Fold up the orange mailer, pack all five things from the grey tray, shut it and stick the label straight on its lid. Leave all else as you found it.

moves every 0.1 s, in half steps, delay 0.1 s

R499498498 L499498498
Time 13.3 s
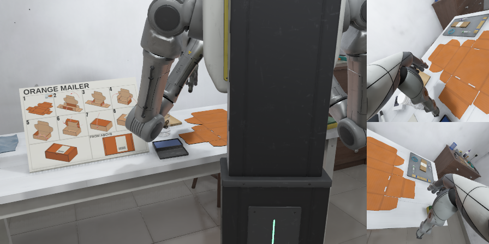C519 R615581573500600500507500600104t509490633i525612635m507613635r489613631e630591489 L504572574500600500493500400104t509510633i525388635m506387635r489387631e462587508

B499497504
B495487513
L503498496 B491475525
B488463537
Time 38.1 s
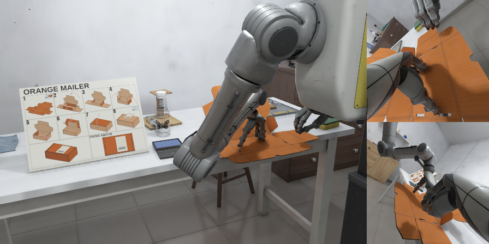C519 R603611543433574505426433502000t518545633i525556635m507554635r489555631e730568506 L559621547491599507420497439101t509508634i525390636m506390635r489390631e503597457

R514526430503524528500 L483496520491532491500
R510528432503524528500 L485496519492532488500
R506534436503524528500 L485498519493530490500
R492546444505522527500 L490504512495518494500
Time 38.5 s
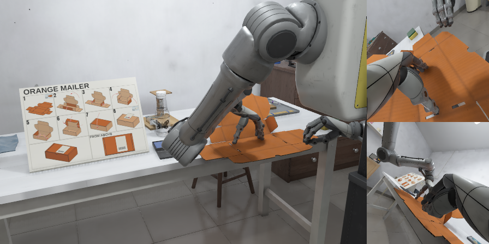C519 R606617527421557522445418514000t518545633i525556635m507554635r489555631e719585456 L556621552499600501407500463102t509508634i525390636m506390635r489390631e494587469

R475560450507522528500 L496514504
R459572458510520529500e357546407 L500520500
R448580464510520529500e356542445 L499518498500500500500
R444586468512518528500e359540475 L499518498
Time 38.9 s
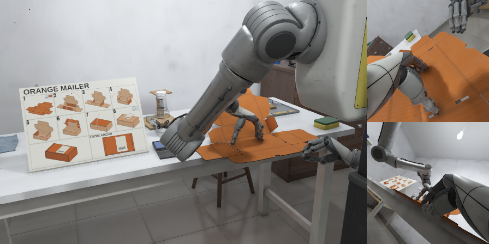C519 R600629519416540537463408515000t518545633i525556635m507554635r489555631e697592436 L555623553501600501406501465102t509508634i525390636m506391634r489390631e494587470

R444580472511516526500e376536502
R444550499506510517500e416530524
R446518530e454524537 Lm500499502
R451502545e473520540
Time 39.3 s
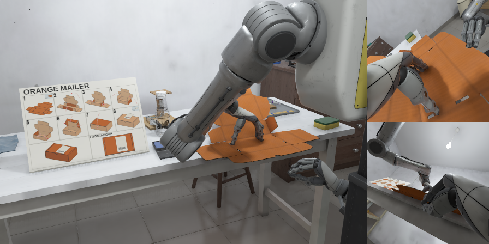C519 R587641518416523549480403512000t518545633i525556635m507554635r489555631e669600436 L555623553502600501406502465102t509508633i525390636m507391634r489390631e494587469

R456494542e483514533 Lt500499500m500498502
R475474517495500491500
R497452490492500484500
R507436483489500483500e567474460 Lt500498501
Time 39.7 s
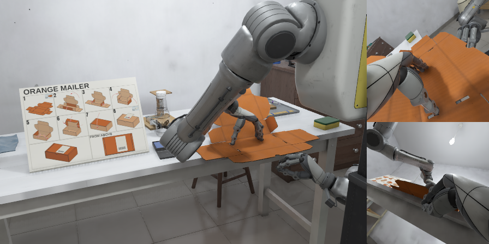C519 R582637522417530547474405515000t518545633i525556635m507554635r489554631e670600436 L555623553502600501406503465102t509509633i525390636m507391635r489390631e494587469

R504432491489498483500e595478492 Lm499497502
R501434502488494477500e618482534
R496438509486490473500e639484589
R490442516486490473500e654480667
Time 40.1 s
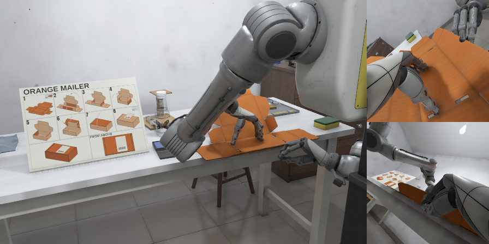C519 R582626521421545542460411521000t518545633i525556635m507554635r489551630e686597438 L555623553502600502406503465101t509507634i525390636m506390635r489390631e494587469

R490444521487492475500e649462761
R492452529487492475500e608434815
R494464537486492469500
R490470543486490464500
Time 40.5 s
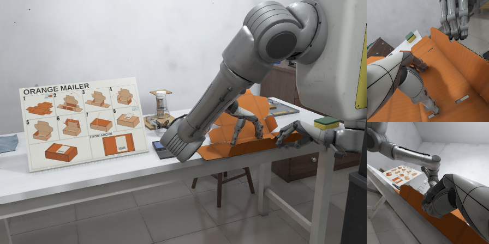C519 R580615525429563532443422527000t518545633i525556635m507554635r489551630e715589487 L555623553502600502406503465101t509508634i525390636m507390636r489390631e494587469

R485474546488488463500
R481480547489488470500e446396686
R482488545492488475500e434392661
R480494544493490477500e416374657 Lm499497501
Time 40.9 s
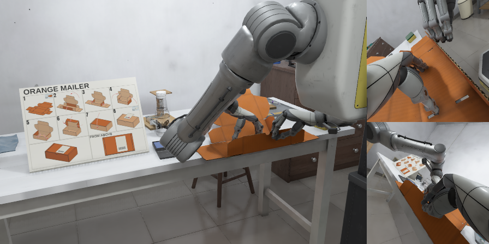C519 R578611534443580521426439528000t518545633i525556635m507554635r489551630e710569534 L555623553503600502406503465101t509508634i525390636m507390636r489390631e494587469

R478502545493490477500e389352652
R475510548492490475500e364336638 Lm500497500
R480512546494492479500e374360597 Lt500499500m500496500
R489506528e428420548
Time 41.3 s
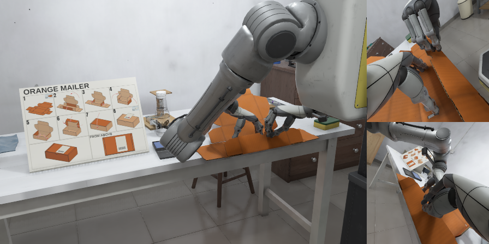C519 R574613544456589513415455526000t518545633i525556635m507554635r489551630e684534568 L555623553502600502406503465102t509508634i525390636m507390635r489390631e494587469

R496502509499498494500e471470517
hold
R501498488503500505500
R511490461505506520500 Lm500497501
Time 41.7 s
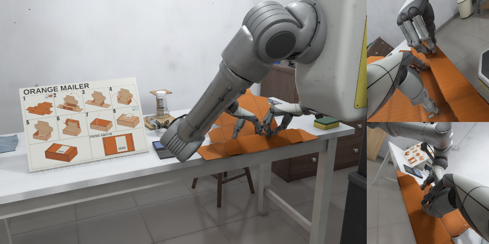C519 R575612544457589513414455525000t518545633i525556635m507554635r489552630e682531570 L555623553502600501406502465102t509508634i525390636m506390635r489390631e494587469

R520490438509510531500
R522502433511512535500
R520516438514512536500i500497499 Lm499497502
R518528446514512538500 Lt500499500
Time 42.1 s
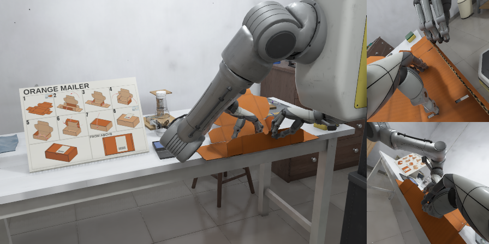C519 R579612532440576524429436528000t518545633i526556635m507554635r489554631e696552556 L555623553502600502406502465102t509508633i525390636m506390635r489390631e494587469

R525536456515512535500
R543540469513510529500
R546532479509506522500
R526518489506502512500 Lm500497501
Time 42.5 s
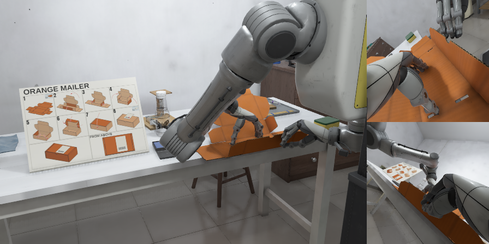C519 R587618526428560534446420526000t518545633i526555635m507554635r489555631e708567537 L555623553502600502406503465102t509508633i525390636m506390636r489390631e494587469

R504508496t500502500 Lt500499501
hold
hold
R500502500
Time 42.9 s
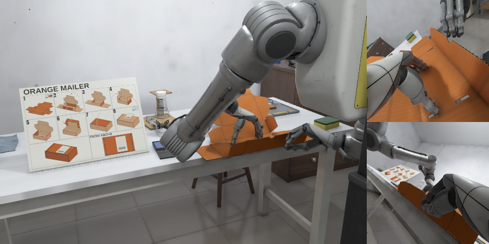C519 R588618525427558535448419525000t518546633i526555635m507554635r489555631e709568535 L555623553503600502406503465102t509508634i525390636m507390636r489390631e494587469

R503502501502498499500
R514502506505488493500 Lm500497500
R530502514509476487500
R539502519512468485500
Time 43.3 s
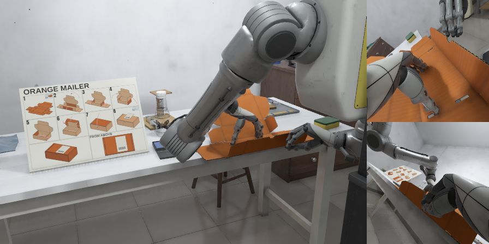C519 R591619526427561531442421517000t518546633i526555635m507554635r489555631e712563538 L555623553502600502406503465102t509508634i525390636m507390635r489390631e494587469

R541504520514466484500
R541504520513466482500e517424534
R539504520512466483500
R539504519512466483500
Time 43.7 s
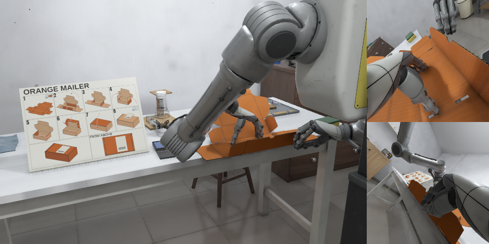C519 R599620530428566521432427497000t518546633i526555635m507554635r489555631e715551543 L555623553502600502406502465102t509508634i525390636m507390635r489390631e494587469

R539502519513466482500t500501499
R539502519513466482500 Lm499496502
R538502521512468485500
R535500525512468485500e477436539
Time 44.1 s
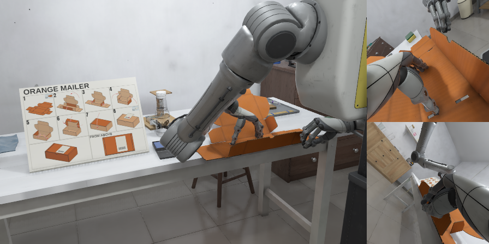C519 R608621534434574509427439469000t518545633i526555635m507554635r489555631e717534549 L555623553502600502406503465102t509508634i525390636m506390635r489390631e494587469

R530496532512468483500e464434545
R511488544506478486500 Lt500499500m500496501
R491482554500494487500
R476478555495502487500
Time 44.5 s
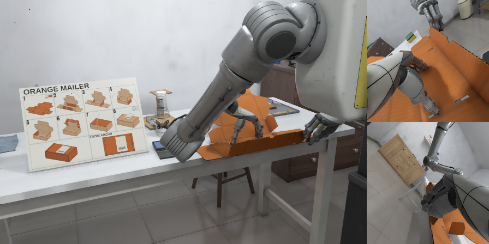C519 R612620541440580504427448455000t518545633i526555635m507554635r489555631e713524555 L555623553502600502406503465102t509508634i525390636m507390636r489390631e493587469

R465478551491502487500
R455480543493502486500 Lt500498501
R446480534495504485500
R439482522499504480500
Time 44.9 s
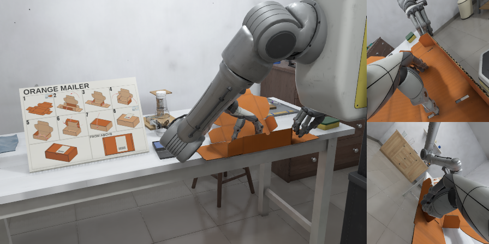C519 R603615552450587500421454460000t518545633i526555635m507554635r489554631e704517562 L555623553502600502406503465102t509508634i525390636m507390636r489390631e494587469

R437486512504504478500t500502500
R443492498506504481500t500503500i498497499 Lm500495500
R463498485508502485500t500503500
R477500485510504488500t500502499 Lm500495500
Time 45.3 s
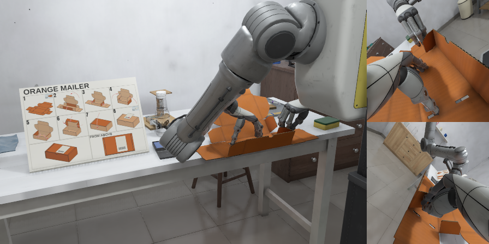C519 R592614552463593504414468460000t518545634i525555635m507553634r489555631e707531558 L555623553502600502406503465102t509508634i525390636m506390635r489390631e493587469

R476502483512504487500i500498500
R472510467512504489500 Lm500495501
R475516454513504491500
R485512465509504495500
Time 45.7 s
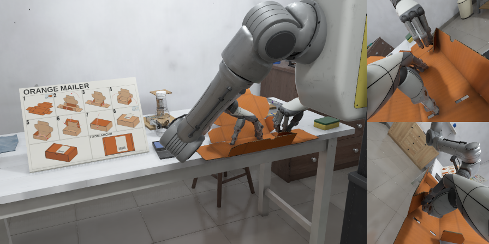C519 R588616547472595513411479460000t518544633i526554636m507553634r489555631e707550550 L555623553502600502406503465102t509508634i525390636m506390635r489390631e493587469

Lt500498500
hold
hold
hold
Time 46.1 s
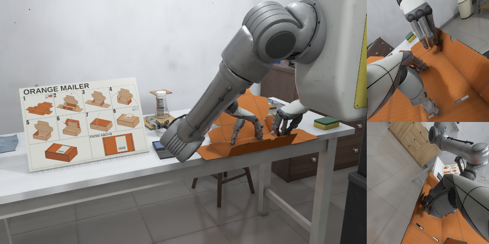C519 R587616545472595514410480461000t518544633i526554636m507553634r489555631e707553549 L555623553502600502406503465102t509508633i525390636m506390635r489390631e494587469

hold
Lt500497501
hold
Lm501495501
hold
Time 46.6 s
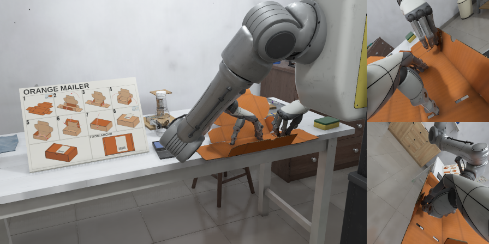C519 R587616545472595514410480461000t518544633i526554636m507553634r489555631e707553548 L555623553502600502406503465102t509508633i525390636m506390635r489390631e493587469

Lt500497501
R504496503498500501500
R522472518488496506500
R540448536478494513500 Lm500494501
R541448533480498514500
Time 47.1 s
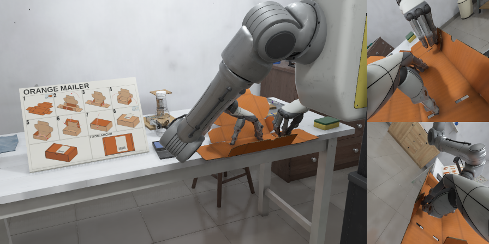C519 R590613547469595508412474460000t518544633i526555636m507553634r489555631e710539554 L555623553502600502406503465101t509507634i525390636m507390635r489390631e494587469

R535462516486502512500
R527474504490504512500e488396530
R526476503492504511500e468390534 Le507502505
R530474501491502509500e469402527
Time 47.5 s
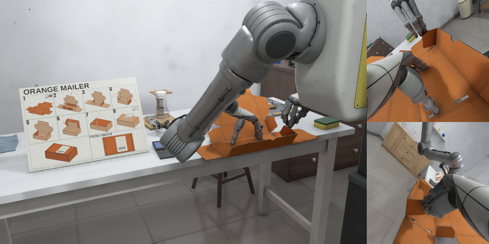C519 R596606550460592501414463464000t518544633i526555636m507553634r489555631e710521558 L555623553502600502406503465101t509507634i525390636m506390635r489390631e493587469

R527476500483508506500e488436511
R521484503473516505500e495468503
R515490508470520502500
R510492511468522498500 Lt500498500
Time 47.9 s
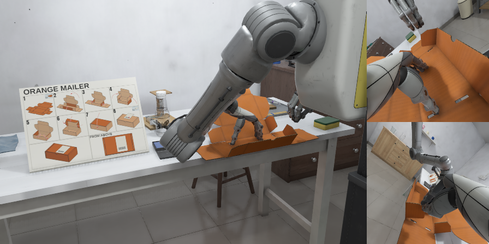C519 R602601551454589491414454478000t518544633i526555636m507553634r489555631e708506560 L555623553502600502406503465101t509507634i525390636m506390635r489390631e494587469

R510492511468524498500
R510490511468524498500
R510492511470522499500
R510494511470522499500
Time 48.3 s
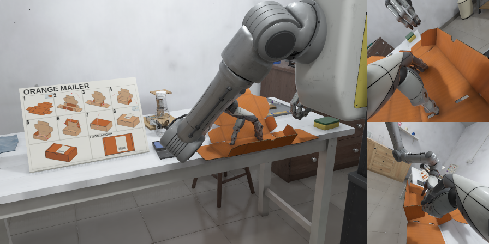C519 R604599553453585478412452505000t518544633i526555636m507553634r489555631e709505559 L555623553502600502406503465102t509508633i525390636m506390635r489390631e494587469

R511494512470524497500 Lm501494500
R510496515470526497500
R508500516470526497500
R508502516470524497500e498498501
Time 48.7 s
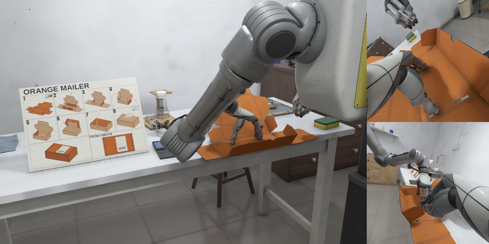C519 R606597556449580468415458531000t518544633i526555636m507553634r489555631e711505557 L555623553502600502406503465102t509508633i525390636m507390635r489390631e494587469

R509502518471524497500
R509502518471524497500
R509502518471526497500 Lt500497501
R509502518471526497500
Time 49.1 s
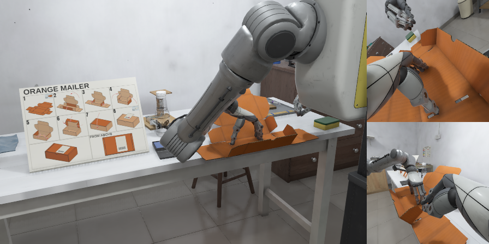C519 R608598560444572460422469554000t518544633i526555636m507553634r489555631e712505557 L555623553502600502406502465102t509508633i525390636m507390635r489390631e494587469

R509502518471524497500
R509502518471524497500
R511504517471526497500
R511504517471526497500
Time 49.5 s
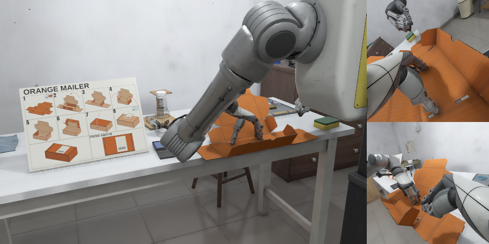C519 R609598563438566456432483571000t518544633i526555636m507553634r489555631e713504556 L555623553502600502406502465102t509508634i525390636m507390635r489390631e494587469

R508502516470524495500e495490503
R508502516470524495500e488484508
R508502516471526497500e493490504 Lm500494501
R509502518471526497500e495492503
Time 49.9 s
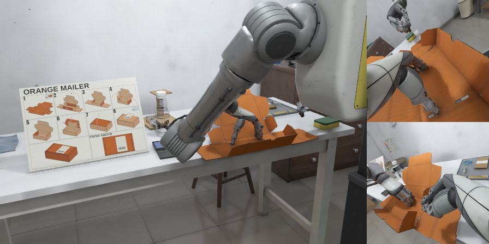C519 R611598567431556455448505586000t518544633i526555636m507553634r489555631e712502556 L555623553502600502406502465102t509507634i525390636m507390635r489390631e494587469

R510502515471524497500e493492504
R508500516471524497500
R505502509480516496500
R502500504
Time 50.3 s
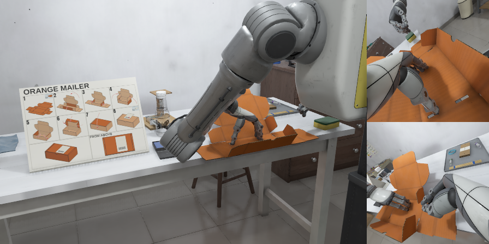C519 R613599570424549457463522590000t518544633i526555636m507553634r489555631e712501557 L555623553502600502406503465102t509507634i525390636m507390635r489390631e494587469

hold
hold
Ri500501500
Rt499496501i502508501m500503501
Rt495471504i505533503m501524504r500510502
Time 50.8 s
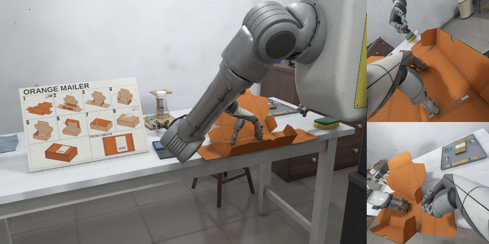C519 R613599571423548457466526590000t518545633i526556636m507553634r489555631e711500557 L555623553502600502406503465102t509508634i525390636m506390635r489390631e494587469

Rt491443498i504561494m502556499r499542502
Rt491436488i498573477m500575483r499570489
Rt494450482i495549477m499564474r500567479
Rt497470483i495521485m498533479r501545476
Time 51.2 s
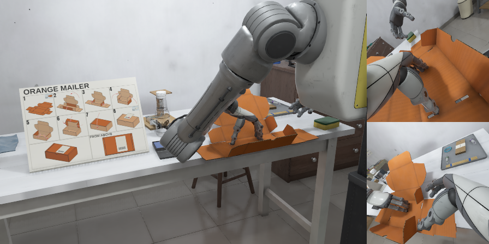C519 R613599571423548457466526590104t508483629i528628625m508622628r488612629e711500557 L555623553502600502406503465102t509508634i525390636m506390635r489390631e494587469

Ri498508492
Rt499491492i499505495
Rt500496496r500502498
R498500501498500501500t500498498
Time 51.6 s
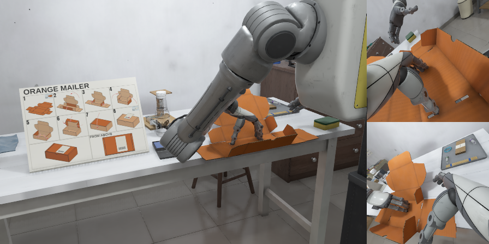C519 R613599571423548457466525590104t506463617i525641613m506642613r489642609e711500557 L555623553502600502406503465102t509508634i525390636m506390635r489390631e494587469

R491500505487500505500
R481502512474500511500
R480504519468500512500e528568484
R482504522468502512500
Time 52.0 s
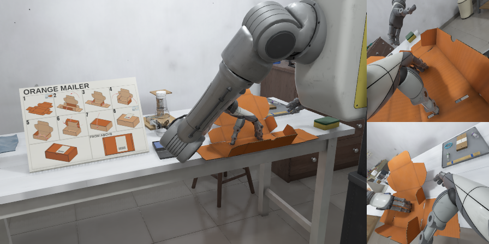C519 R610599572422538451464535586104t506461615i525643612m506642612r489643608e715509555 L555623553502600502406503465102t509507634i525390636m506390635r489390631e494587469

R478504518467502514500
R476504514465502515500
R476504514464502514500
R477504516464502514500
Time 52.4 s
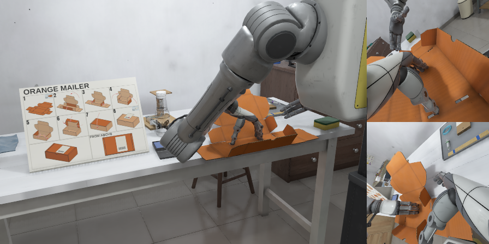C519 R606599576419520445460550577104t506461615i525643612m506642612r489643608e710512559 L555623553502600502406503465102t509508634i525390636m506390635r489390631e494587469

R476504514464500514500
R470504511466500513500e438516532
R453510501472500512500e437526530 Le508502503
R433516491478500509500
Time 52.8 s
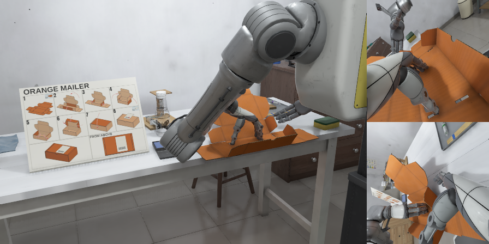C519 R599599579418495443454565560104t506461615i525643612m506642612r489643608e694515567 L555623553502600502406503465101t509507634i525390636m506390635r489390631e494587468

R423516481485502505500
R422508474495502503500
R452506464512498501500
R493500459527492500500 Lm500495500
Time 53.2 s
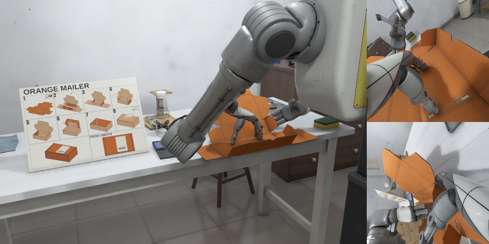C519 R584602575419487443451568555104t506461615i525643612m506642612r489643608e687522569 L555623553502600502406503465102t509507634i525390636m507390635r489390631e494587469

R514504461533490499500e526504489
R517508467536490500500e526504489
R514512470538492499500e525514487
R513516473538492499500
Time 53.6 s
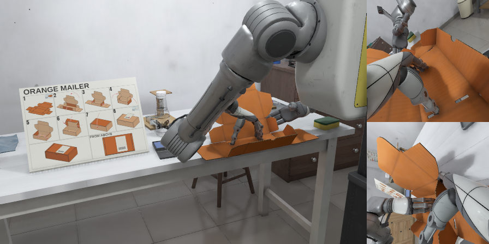C519 R586604567423503436447553566104t506461615i525643611m506643612r489643608e694524567 L555623553502600502406502465102t509508634i525390636m506390635r489390631e494587469

R512516474536492500500
R512518476537494502500 Lm500495501
R512520478537496502500i501499501
R511522481537496502500
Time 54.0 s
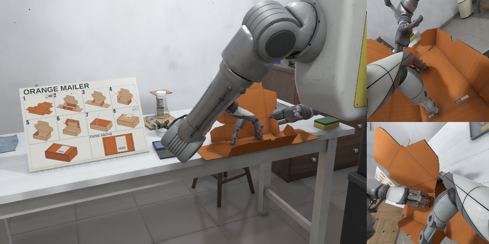C519 R588607562426518436444535575104t506461615i525643611m506643612r489643608e699528563 L555623553502600502406502465102t509507634i525390636m506390635r489390631e494587469

R510524484538498503500
R508524485537498506500i500499501e520536478
R509524487537500506500e515532481 Lt500497500
R505524488535502507500
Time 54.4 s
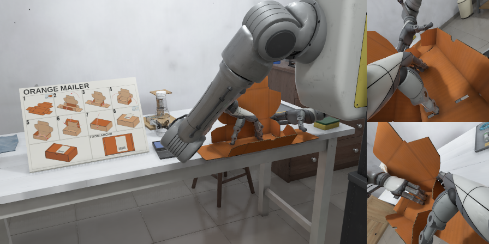C519 R590613559426533441442512580104t506461615i526643611m506643612r489643608e705536558 L555623553502600502406502465102t509507634i525390636m506390635r489390631e494587469

R496518488527512504500i499498501 Lt501496501
R482508487515528504500 Lm500496501
R472504485506536504500
R471504488505538502500
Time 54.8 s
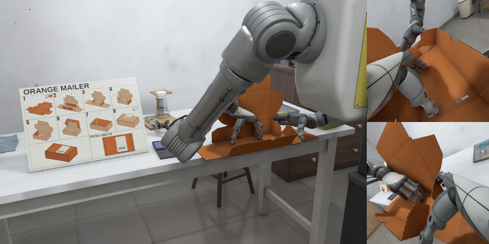C519 R588617558418540460453493588104t506461615i524643611m506643612r489643608e707544553 L555623553502600502406502465102t509508633i525390636m506390635r489390631e494588469

R483502497504524498500
R495500507500508496500i501498502
R497498517497500495500 Lm500494501
R499498521497500495500
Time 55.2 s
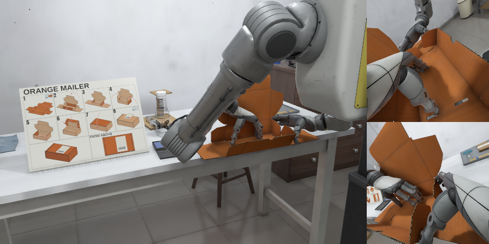C519 R586618558414542471465493593104t506460614i525642612m506643612r489643608e704543556 L555623553502600502406503465101t509507634i525390636m506391635r489390631e494587469

R500498513
R503498505 Lm500494501
R501498502502500499500i501500500
R500498500i500501500
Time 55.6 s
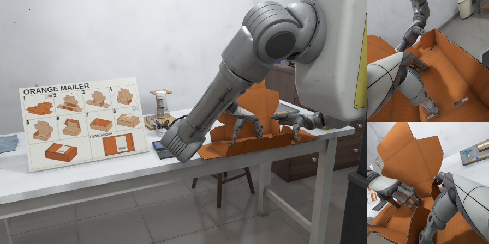C519 R587618561415543470465495593104t506461614i525641613m506643612r489643608e704542556 L555623553502600502406502465101t509507634i525390636m507391635r489390631e494587469

R500498500500500500500i500501499 Lm500493501
hold
hold
Rm500499501r500498502 Lm500493500
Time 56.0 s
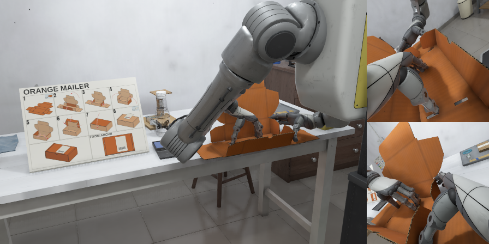C519 R587617561415544470465495593104t506461615i525642612m506643612r489643608e704542556 L555623553502600502406503465101t509507634i525390636m507390636r489390631e494587469

Rt500503502m500495505r500495505
Rt501507505m500492508r500492508
Rt501509508m500490509r500490509
Rt501513510m500489509r500489509
